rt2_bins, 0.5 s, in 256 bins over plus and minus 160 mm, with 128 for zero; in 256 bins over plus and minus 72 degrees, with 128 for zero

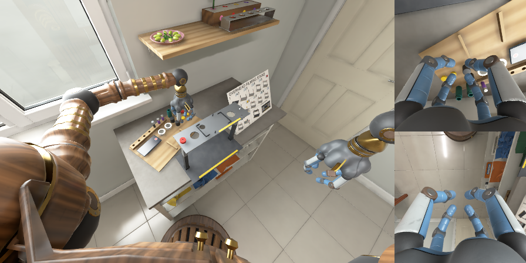R 426 -409 249, 0 0 -100, 100 2 0, 38, tips 0 -29 179, 28 0 179, 0 29 178, -28 0 179. L 716 235 122, -1 1 -100, -100 9 1, 39, tips 0 29 179, 30 0 179, 0 -29 179, -30 0 179. Base. Camera 110 14 800, 60 13 -79, 21 -98 0

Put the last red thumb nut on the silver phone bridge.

0 128 128 128 128 128 128 205 128 128 128 128 128 128 128 128 128 128 128 128 204 155 96 128 128 181 204 128 128 128 128 128 128 128 128 128 128 128 128 128 128 128
